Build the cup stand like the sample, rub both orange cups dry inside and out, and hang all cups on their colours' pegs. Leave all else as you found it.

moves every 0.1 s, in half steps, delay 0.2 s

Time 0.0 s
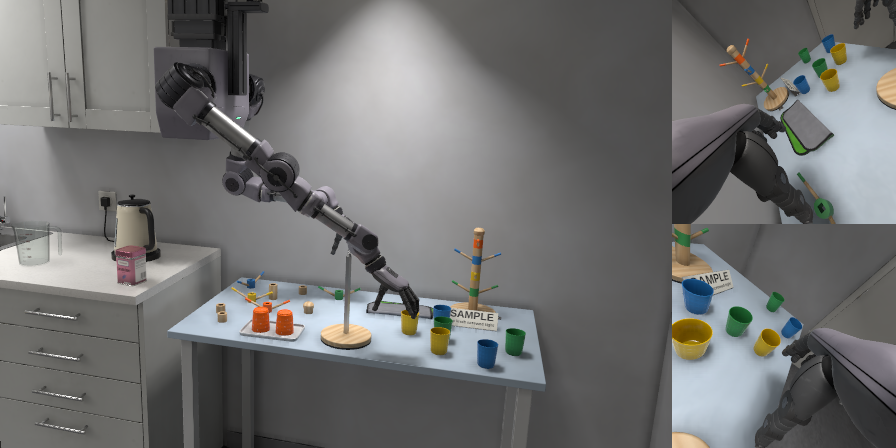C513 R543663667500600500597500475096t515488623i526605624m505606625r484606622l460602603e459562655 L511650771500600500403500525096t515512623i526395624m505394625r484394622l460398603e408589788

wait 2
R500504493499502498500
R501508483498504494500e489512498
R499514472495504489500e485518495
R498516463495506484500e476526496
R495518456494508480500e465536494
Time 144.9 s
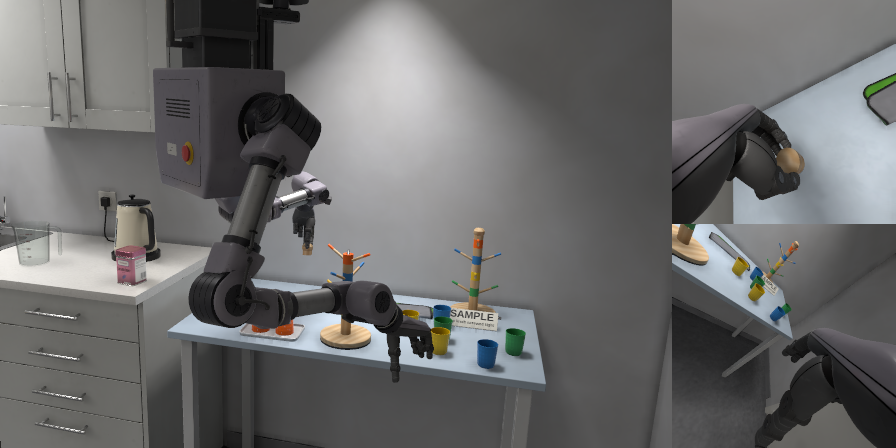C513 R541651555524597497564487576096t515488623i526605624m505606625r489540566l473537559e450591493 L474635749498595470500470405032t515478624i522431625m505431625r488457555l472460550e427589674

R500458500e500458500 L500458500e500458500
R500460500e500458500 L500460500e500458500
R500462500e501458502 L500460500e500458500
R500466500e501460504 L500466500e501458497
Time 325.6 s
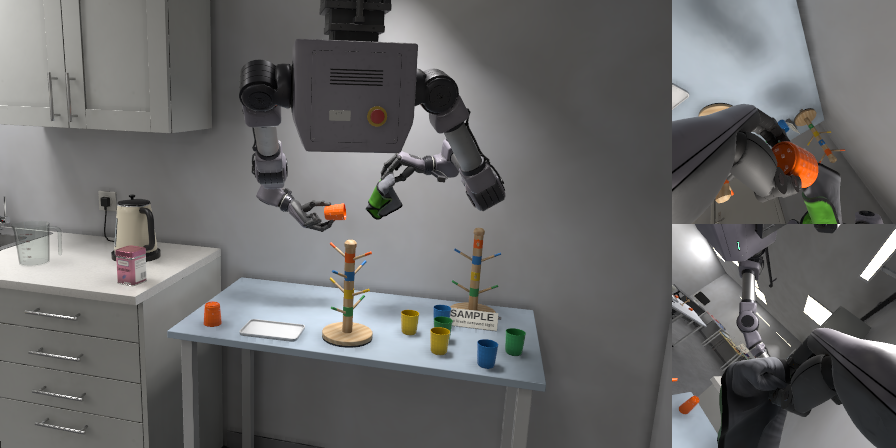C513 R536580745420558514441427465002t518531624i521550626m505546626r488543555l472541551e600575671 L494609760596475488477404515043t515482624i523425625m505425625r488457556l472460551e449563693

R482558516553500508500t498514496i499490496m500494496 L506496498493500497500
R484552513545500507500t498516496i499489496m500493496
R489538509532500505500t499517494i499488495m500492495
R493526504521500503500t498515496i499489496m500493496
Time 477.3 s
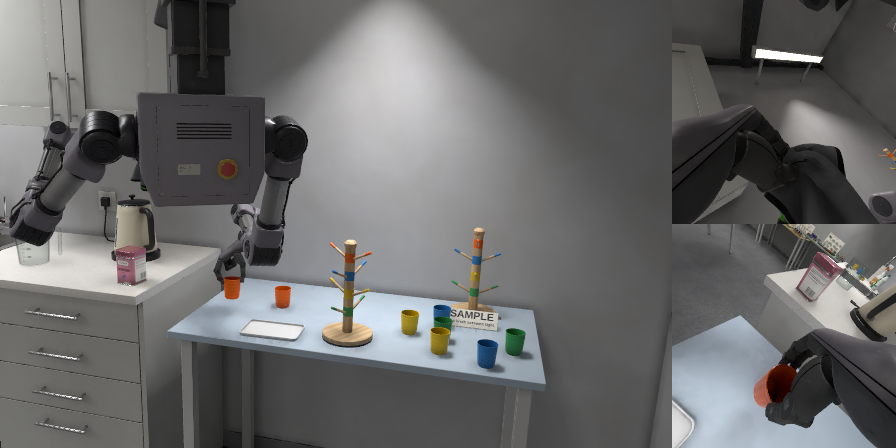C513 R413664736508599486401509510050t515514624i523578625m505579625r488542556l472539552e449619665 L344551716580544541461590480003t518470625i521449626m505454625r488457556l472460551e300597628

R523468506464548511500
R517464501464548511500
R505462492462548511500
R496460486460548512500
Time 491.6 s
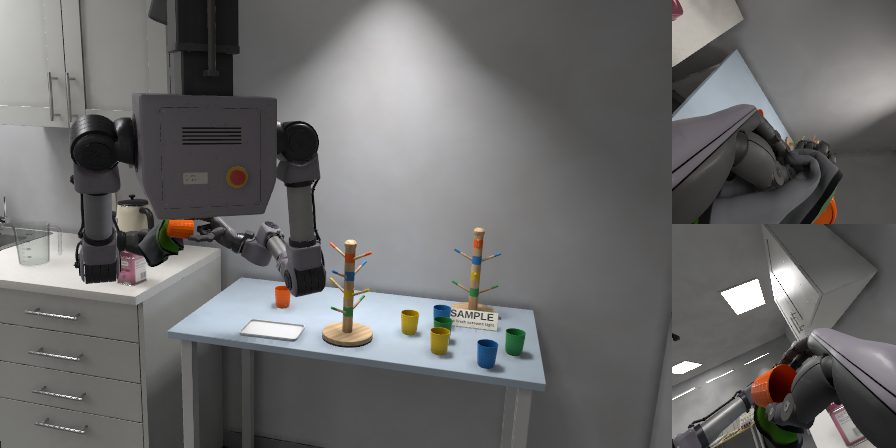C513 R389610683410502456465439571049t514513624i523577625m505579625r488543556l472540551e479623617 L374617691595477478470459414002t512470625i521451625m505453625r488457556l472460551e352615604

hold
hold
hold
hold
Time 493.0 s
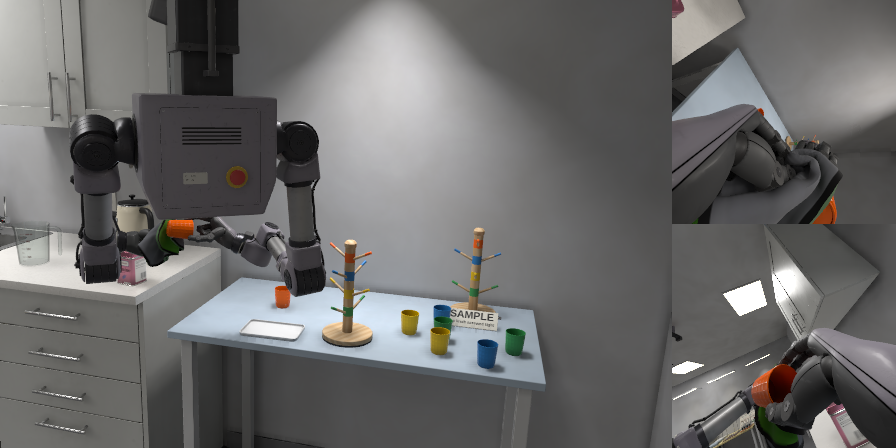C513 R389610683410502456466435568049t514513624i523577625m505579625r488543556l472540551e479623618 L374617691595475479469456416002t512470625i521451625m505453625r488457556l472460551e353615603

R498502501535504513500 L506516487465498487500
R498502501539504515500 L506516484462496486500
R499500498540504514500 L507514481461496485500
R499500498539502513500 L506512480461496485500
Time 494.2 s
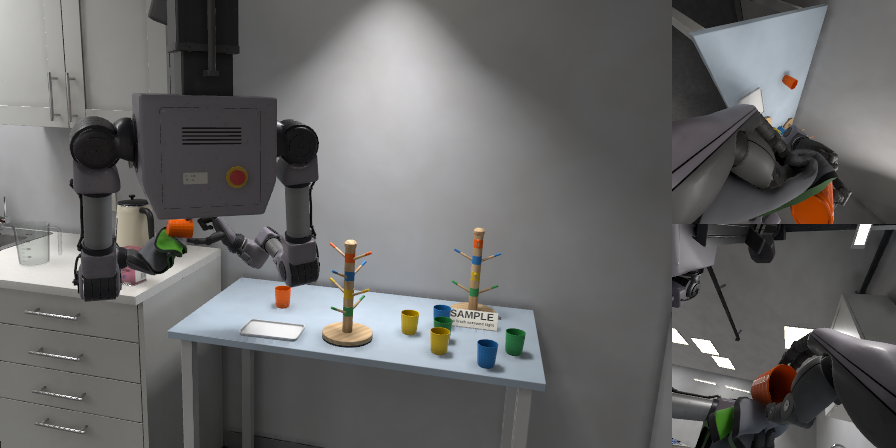C513 R389610683406505466494400502049t515514624i523578625m505579625r488543556l472540551e473621634 L377623681582446518454418465002t511469625i521451625m505452625r488457556l472460551e359622586

R501502497535502510500 L503504479466498491500
R500502500527500509500 L497508481472498497500
R499502498522500507500 L489512479475500502500
R499502498515500505500 L476510478480502506500
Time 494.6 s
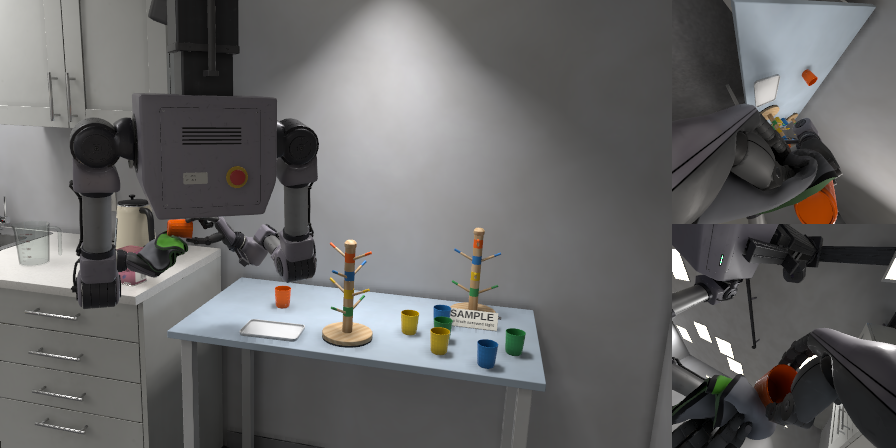C513 R390610683405504470503403476049t514514624i523577625m505579625r488543556l472540551e471620638 L378624677577446534448416486002t510469625i520452625m505452626r488457556l472460551e360623579

R500500500511500502500 L463504479484502513500
L447496477488502518500
L437492477490504521500
R499500498 L438488478490504521500
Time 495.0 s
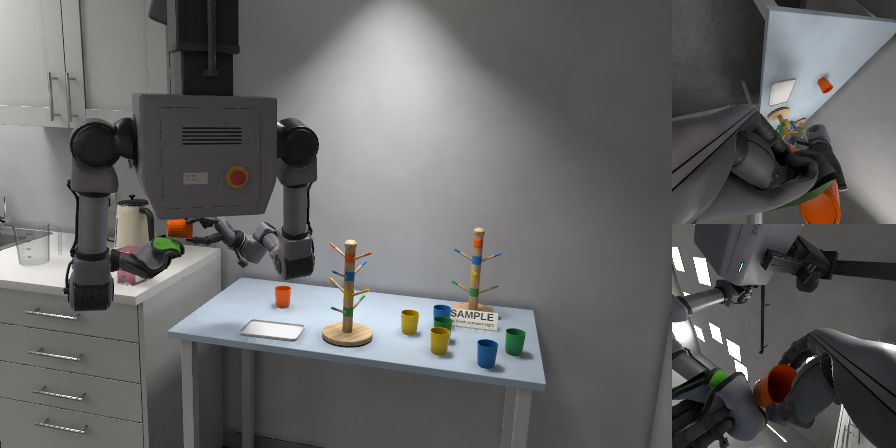C513 R390610683405504470507406467049t514514624i523577625m505579625r488543556l472540551e470620639 L372626673581456540453412498002t510469625i520452625m505452626r488457556l472460551e353622575

L446488483493504519500
L462490486494504513500
L475494490497502509500
hold
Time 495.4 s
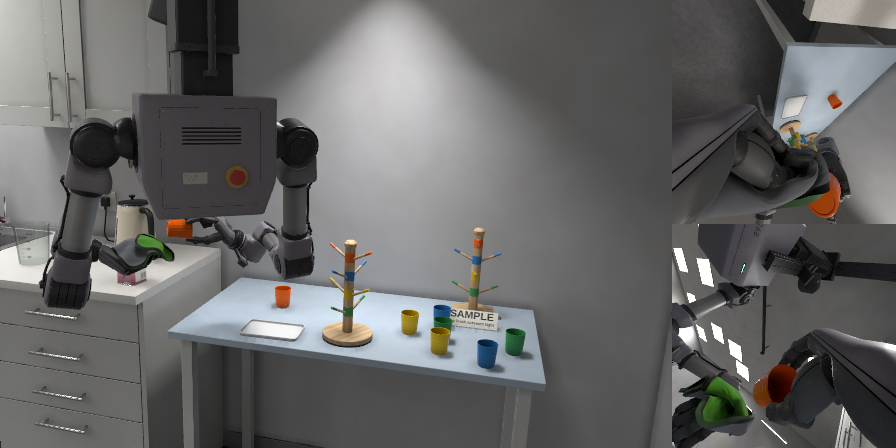C513 R389610683405504470507406467049t514514624i523577625m505579625r488543556l472540551e470620639 L360625669587471540466406504002t510469625i521452625m505452626r488457556l472460551e342620573

L497500499
hold
hold
hold
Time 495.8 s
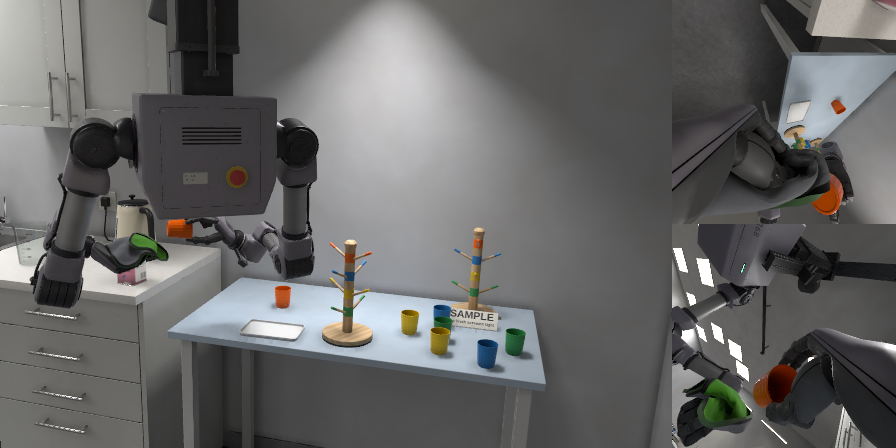C513 R389610682405504470507406467049t514514624i523577625m505579625r488543556l472540551e470620639 L358624668588474540469405506002t510469625i521452625m505452626r488457556l472460551e341619573

hold
R513514501498502487500
R528528503493502471500i499486498m500484495
R539544505490504459500
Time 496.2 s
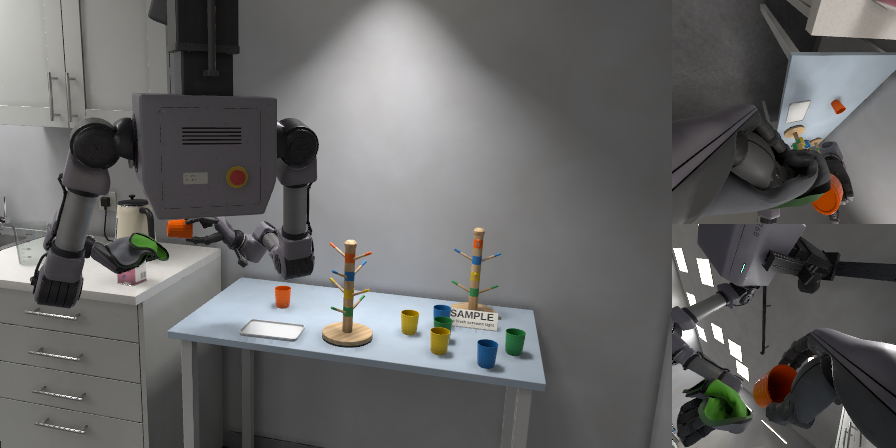C513 R390611683405505470506406467049t514514624i523577625m505579625r488543556l472540551e472620639 L358624668588474540469405506002t510469625i521452625m505452626r488457556l472460551e341619573

R539554508489506450500 L500500500
R532562513488508446500
R526568519487512444500
R519574526485516443500
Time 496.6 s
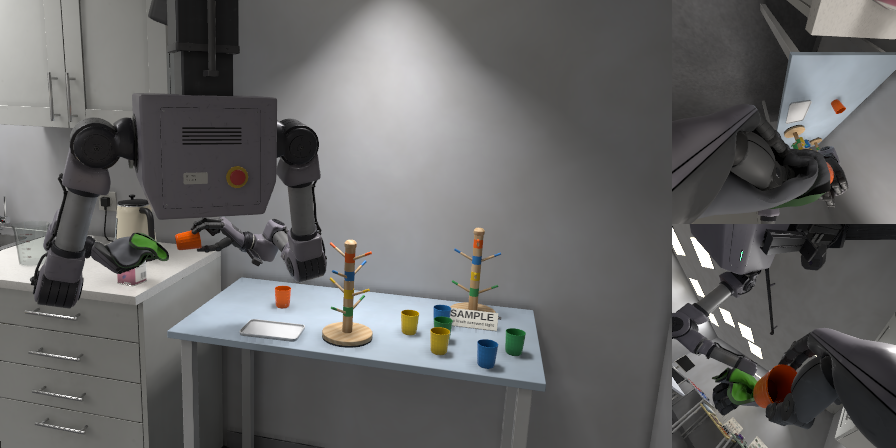C513 R397621684409532472475407473049t514514624i523577625m505579625r488543556l472540551e482620636 L358624668588474540469405506002t510469625i521452625m505452626r488457556l472460551e341619573

R512576533485520443500
R506576542488522446500
R501578549488526446500
R499576553490528447500
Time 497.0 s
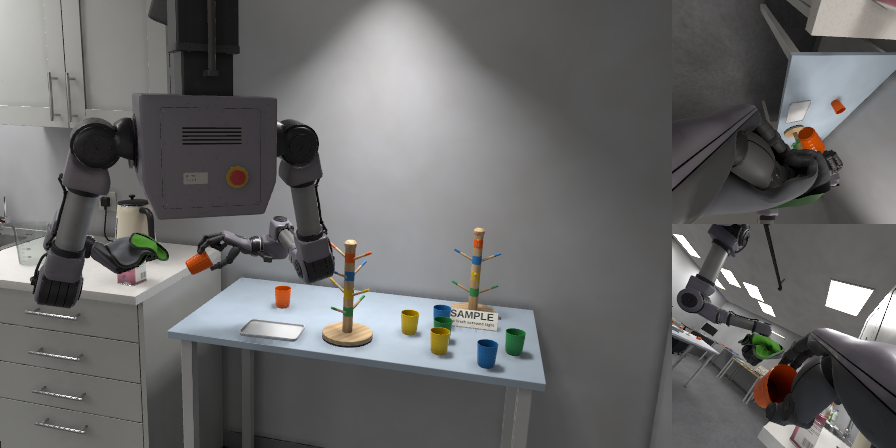C513 R401638690426563476437423488049t514514624i523577625m505579625r488543556l472540551e483620634 L358624668588474540469405506002t510469625i521452625m505452626r488457556l472460551e341619573

R495574555491530449500
R494570561491532449500
R493566562491534449500
R492558565495536448500
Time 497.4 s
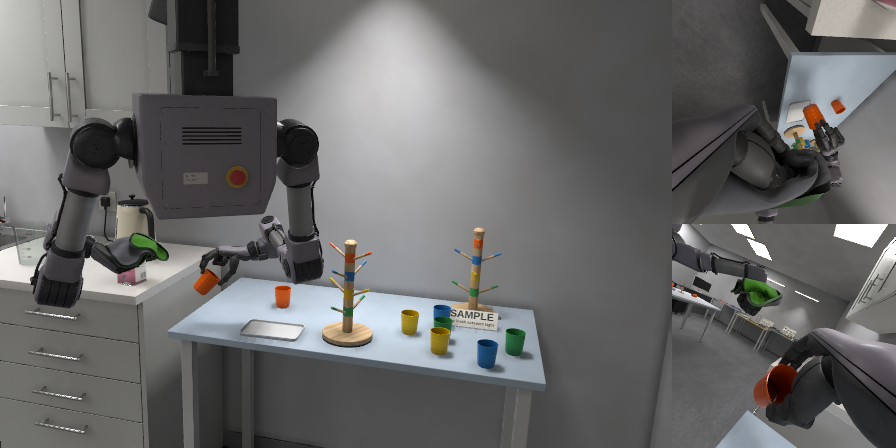C513 R402655702450585483413451509049t514514624i523577625m505579625r488543556l472540551e472621635 L358624668588474540469405506002t510469625i521452625m505452626r488457556l472460551e341619573

R494550568498536449500
R499538572501536450500
R506528575503534450500
R510518574507530455500
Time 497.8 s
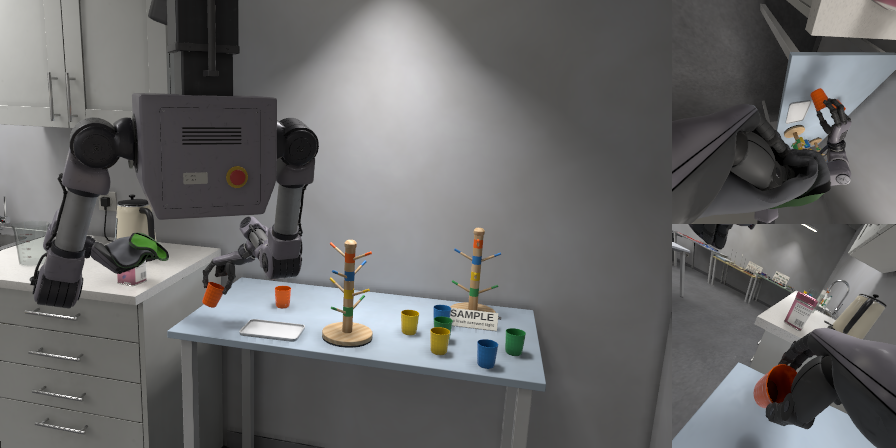C513 R402667716479597487407485534049t514514624i523577625m505579625r488543556l472540551e456618640 L358624668588474540469405506002t510469625i521452625m505452626r488457556l472460551e341619573

R512508566509526463500
R512502547509518473500
R509500532507512481500
R505500516
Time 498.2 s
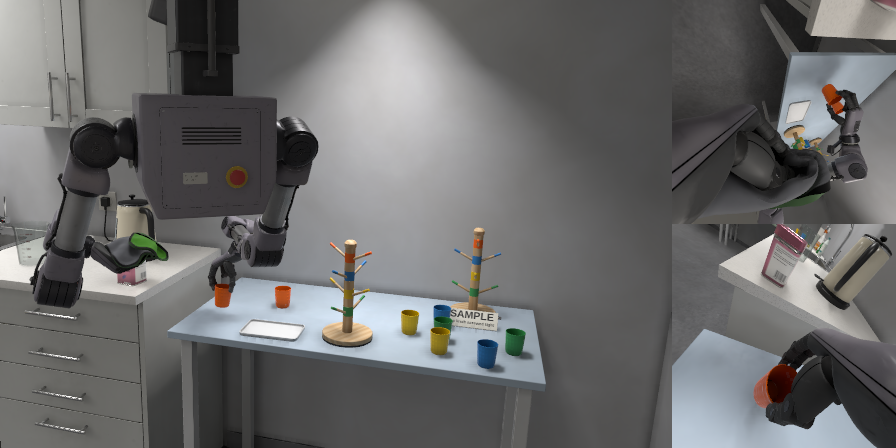C513 R406671730506600492416509553049t514514624i523577625m505579625r488543556l472540551e446613647 L358624668588473540469405505002t510469625i521452625m505452626r488457556l472460551e341619573

R502500506502502496500
R501500502
hold
hold
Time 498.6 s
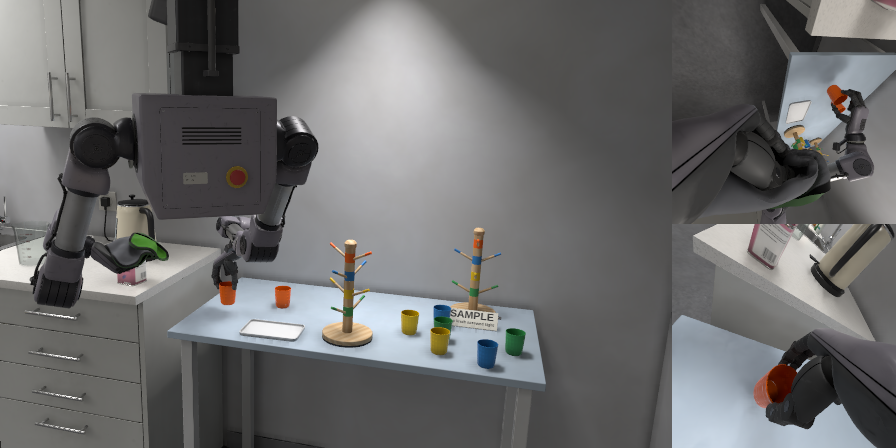C513 R407671733512599494418513556049t514514624i523577625m505579625r488543556l472540551e445612648 L358624668588473540469405506002t510469625i521452625m505452626r488457556l472460551e341619573

hold
R500516500
R498534501
R499542498501500497500
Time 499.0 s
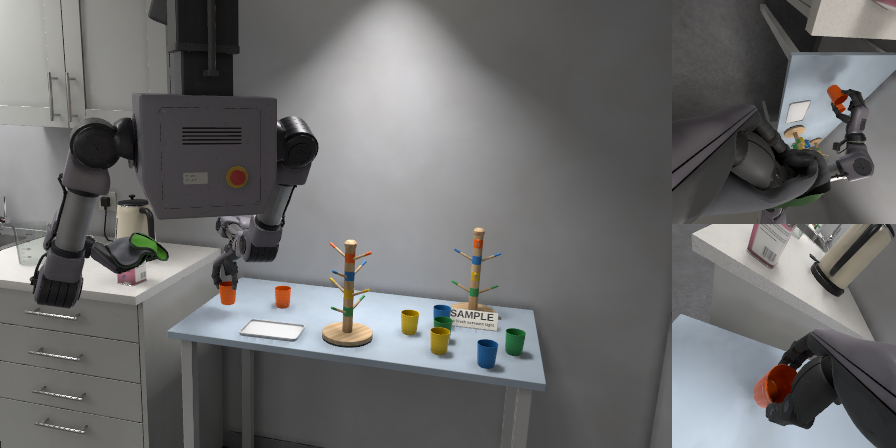C513 R407672733512599495418513556049t514514624i523577625m505579625r488543556l472540551e445612648 L358624668588474540469405506002t510469625i521452625m505452626r488457556l472460551e341619573

R499540498
R499530498
R501516502
R499506503
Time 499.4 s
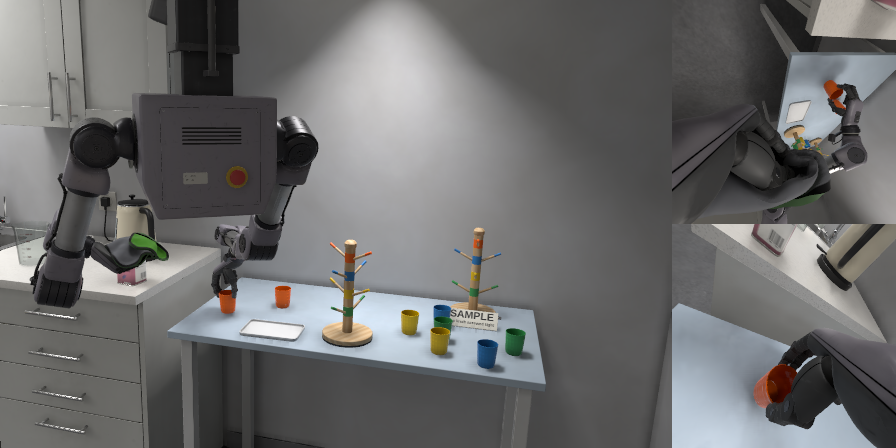C513 R407680733513599494418514556049t514514624i523577625m505579625r488543556l472540551e445611650 L358624668588474540469405506002t510469625i521452625m505452626r488457556l472460551e341619573

hold
hold
hold
hold
R502502499
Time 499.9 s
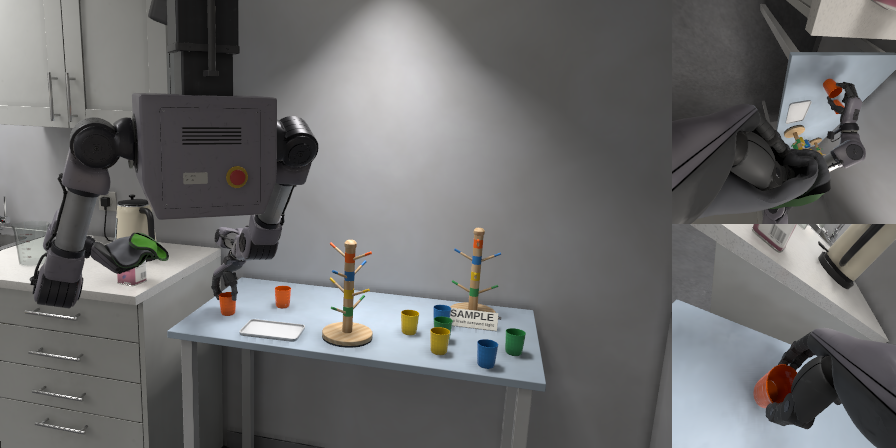C513 R407681734513599495418514556049t514514624i523577625m505579625r488543556l472540551e445611650 L358624668588474540469405506002t510469625i521452625m505452626r488457556l472460551e341619573

R502504499
R500506500
R500500500
hold
hold
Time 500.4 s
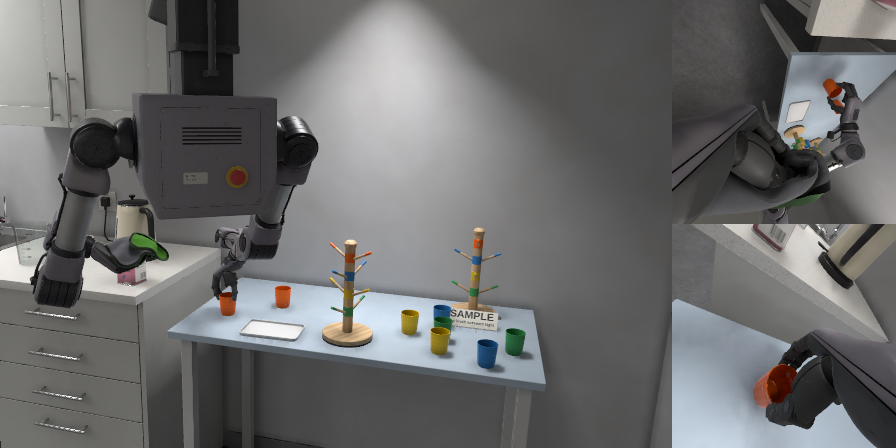C513 R407681734513599495418513556049t514513624i523577625m505578625r488543556l472540551e445611650 L358624668588474540469405506002t510469625i521452625m505452626r488457556l472460551e341619573

R500500500
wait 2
Rt502520497i499491499m500489497
Rt501506500i500497500m500497500
Rt500499500i500501500m500501500
hold
Rt500500499i500501500m500501500
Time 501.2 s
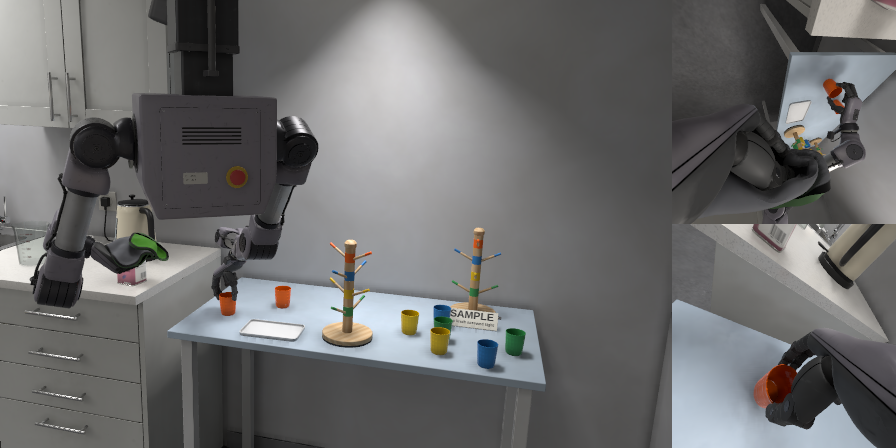C513 R407681734513599495418514556053t514511624i523578625m505580625r488543556l472540551e445611650 L358624668588474540469405506002t510469625i521452625m505452626r488457556l472460551e341619573

Rt500499500i500501500m500501500
Rt500497500i500503500m500503500
Rt500494500i501508500m500507500r500499503l500499503
Rt501493500i501510500m500510500r500499505l500499504
Rt501493500i501509500m500509500r500499505l500499504
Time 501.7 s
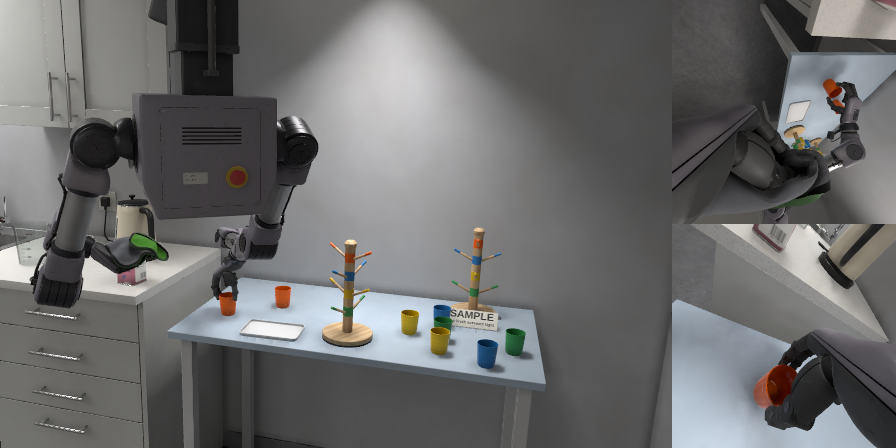C513 R407681734513599495418514556057t514509624i524580625m505582625r488543556l472540551e445611650 L358624668588474540469405506002t510469625i521452625m505452626r488457556l472460551e341619573

Rt501496500m500505500r500499506l500499505
Rr500499505
Ri500501500r500499504l500499504
hold
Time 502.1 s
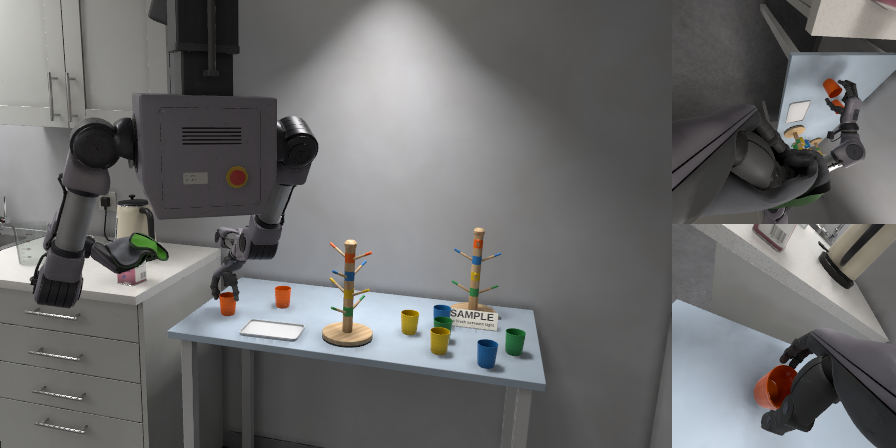C513 R407681734513599495418514556074t515502624i524590625m505592625r489541563l473538557e445611650 L358624668588474540469405506002t510469625i521452625m505452626r488457556l472460551e341619573

R502494499
R506474501500502500500
R512454507498506501500
R527442516497512499500
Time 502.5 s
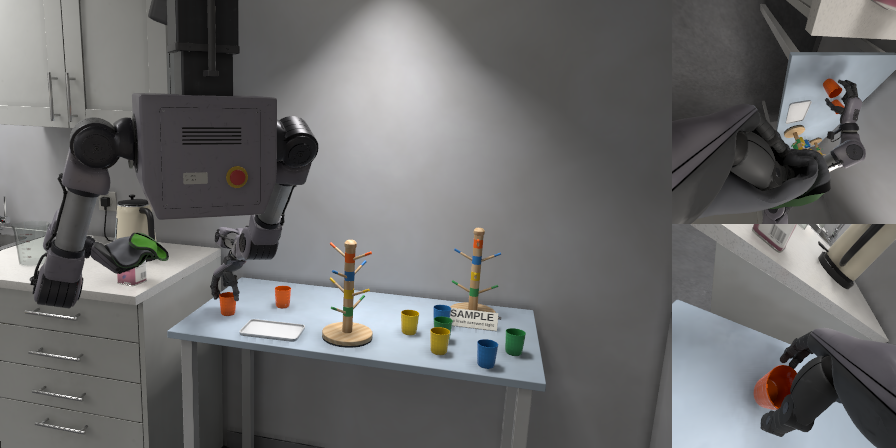C513 R407680733513599495418514556074t515502624i525591625m505592625r489540566l473538560e445611649 L358624668588474540469405506002t510469625i521452625m505452626r488457556l472460551e341619573

R547440524497520499500
R567446533497528499500
R582458542497536499500
R595472550497542499500
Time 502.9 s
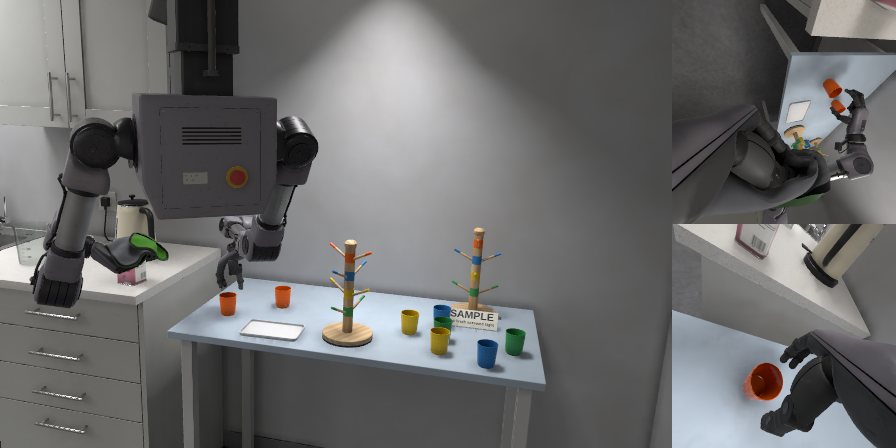C513 R414668737512599492425514565074t515502624i525591625m505592625r489540566l473538560e450612650 L358624668588474540469405506002t510469625i521452625m505452626r488457556l472460551e341619573

R600484552498544501500
R603500548498544501500
R600510544501544502500
R584516538501536502500
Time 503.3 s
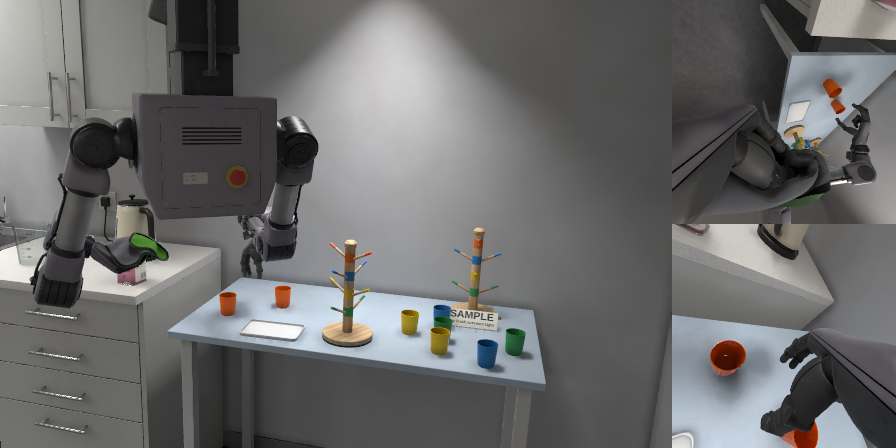C513 R433663747508599487447515584074t515502624i525591625m505592625r489540566l473538560e461612656 L358624668588474540469405506002t510469625i521452625m505452626r488457556l472460551e341619573

R570518531503530501500
R546514520503520501500
R529510512502512499500
R513506506500506500500
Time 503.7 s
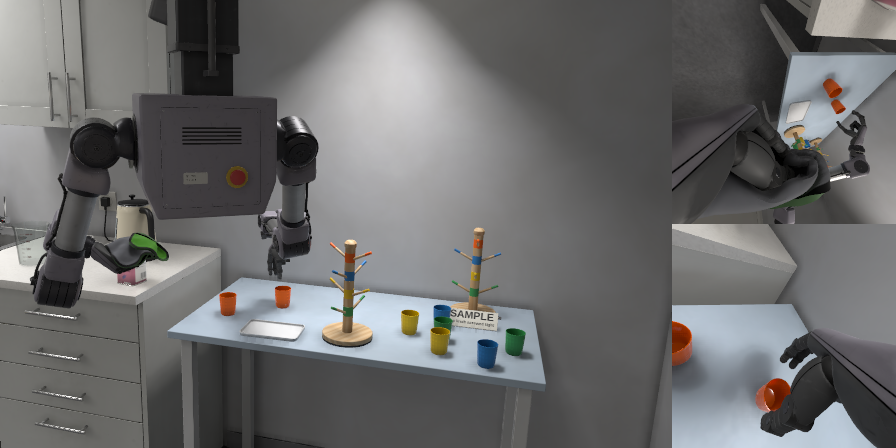C513 R450666755504599486470514594074t515502624i525591625m505592625r489540566l473538560e469610659 L358624668588474540469405506002t510469625i521452625m505452626r488457556l472460551e341619573

hold
hold
R500502500t500503500
R501514502i500499500m500499500
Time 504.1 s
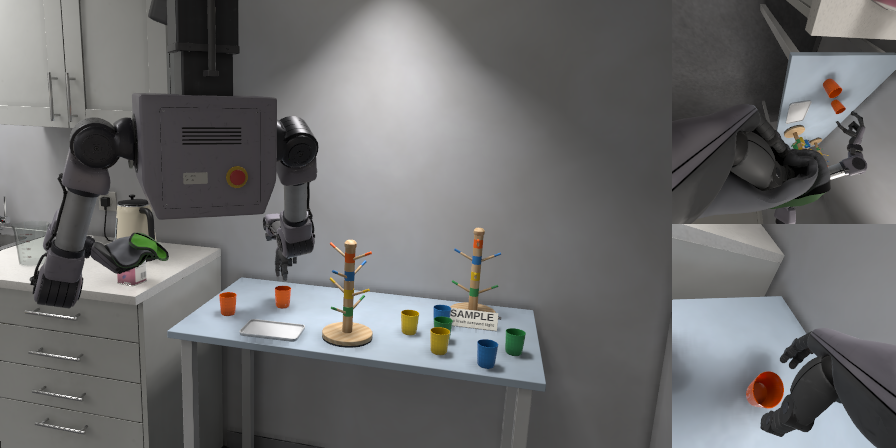C513 R453667756503599486473514595074t515502624i525591625m505592625r489540566l473538560e470610660 L358624668588474540469405506002t510469625i521452625m505452626r488457556l472460551e341619573

R502528503t500509501i500497500m500497500l500500499
R501538502t500501500i500498500l500499500
R501542502
R502540499t500497500
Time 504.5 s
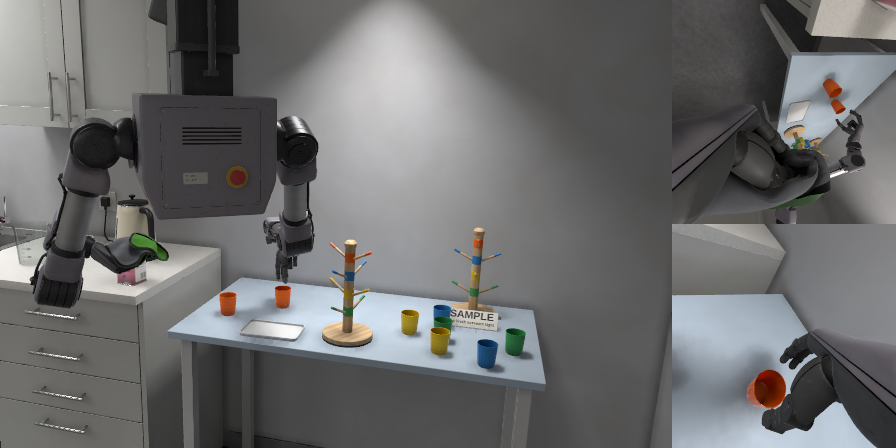C513 R453672756503599486473514595066t515508624i524589625m505589625r489540566l473538559e469609660 L358624668588474540469405506002t510469625i521452625m505452626r488457556l472460551e341619573

R502534499
R501524497l500501500
R499514498
R500506500
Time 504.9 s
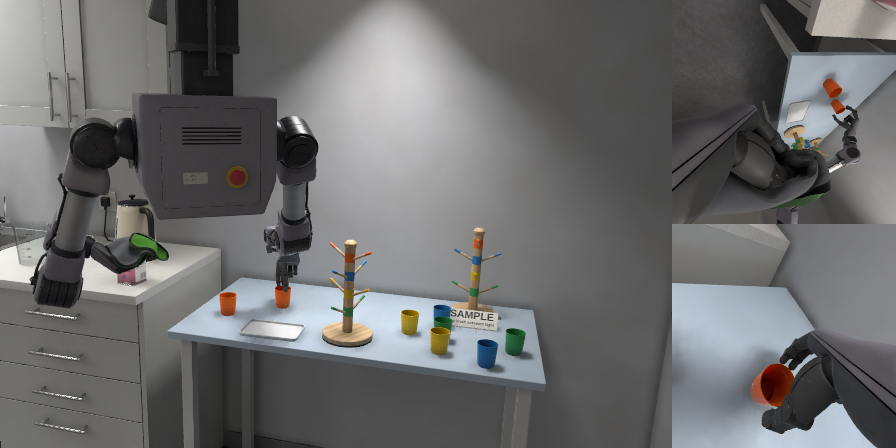C513 R453679756503599486473514595069t515505624i524589625m505589625r489540566l473537560e467608662 L358624668588474540469405506002t510469625i521452625m505452626r488457556l472460551e341619573

hold
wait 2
R500502500t500502500i500498500m500498500
R500504500t500505500i500495500m500495500
R499504498m500495500
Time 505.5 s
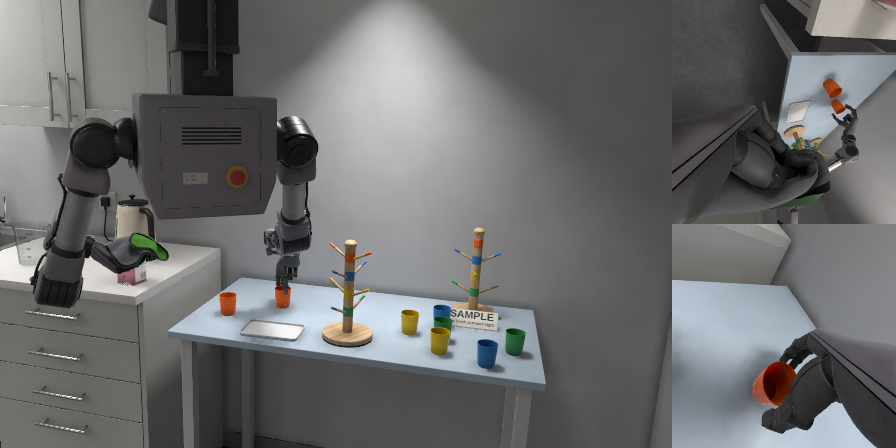C513 R453680756503599486473514595069t515505624i524589625m505589625r489540566l473538560e467608662 L358624668588474540469405506002t510469625i521452625m505452626r488457556l472460551e341619573

R499504498t500505500i500495500m500495500
Rt500504500i500495500m500495500
Rt500504500i500495500m500495500
Rt500504500i500495500m500495500
